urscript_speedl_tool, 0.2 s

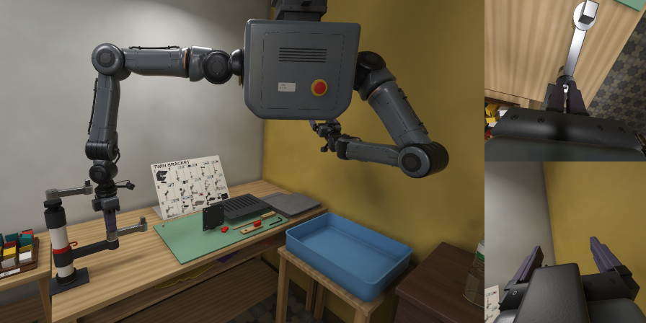R 392 107 1220, -10 -39 92, 99 -6 9, 94. L -466 472 801, 0 100 0, 69 0 -72, 11. Base. Camera 1394, 1 26 97, 100 -2 0

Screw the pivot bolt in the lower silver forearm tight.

speedl(in_tool([0.000, 0.000, 0.000, 0.00, 0.00, 0.00]), a=5) # right
rq_move(0) # right
speedl(in_tool([-0.002, 0.000, 0.001, 0.02, -0.03, 1.42]), a=5) # left
rq_move(197) # left
set_base([0.000, 0.000, 0.00])
